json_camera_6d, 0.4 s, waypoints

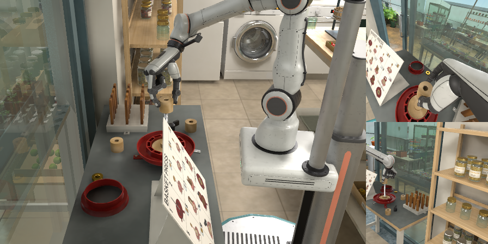R -62 -78 1397, 14 97 19, -89 21 -41, 27, tips 21 34 176, 22 100 178, 9 64 89, -14 61 80, -31 60 72. Base. Camera 870, 2 -87 -49
{"arm": {"position": [-0.062, -0.078, 1.397], "rotation": [0.442, 0.110, -0.890, -0.885, 0.212, -0.413], "gripper": 0.027, "thumb": [0.021, 0.034, 0.176], "index": [0.022, 0.100, 0.178], "middle": [0.009, 0.064, 0.089], "ring": [-0.014, 0.061, 0.080], "little": [-0.031, 0.060, 0.072]}, "base": [0.000, 0.000, 0.000]}

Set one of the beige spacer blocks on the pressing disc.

{"arm": {"position": [-0.065, -0.001, 1.441], "rotation": [0.441, 0.112, -0.891, -0.886, 0.211, -0.413], "gripper": 0.011, "thumb": [0.023, 0.052, 0.172], "index": [0.023, 0.083, 0.174], "middle": [0.009, 0.064, 0.089], "ring": [-0.014, 0.061, 0.080], "little": [-0.031, 0.060, 0.073]}, "base": [0.000, 0.000, 0.000]}
